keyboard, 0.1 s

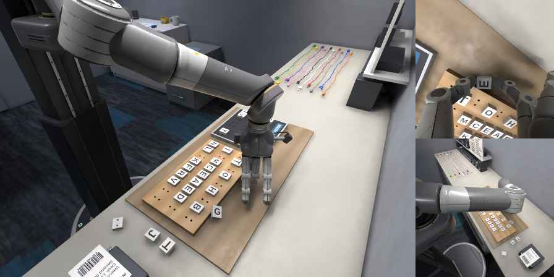R 137 552 543, 0 100 0, -7 0 -100, 37, tips 0 -31 176, 30 125 157, 0 30 178, -30 125 157. Camera 1373, -1 60 80, 100 2 0

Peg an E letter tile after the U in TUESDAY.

> x8 thumb 0 3 0 middle 0 -2 0
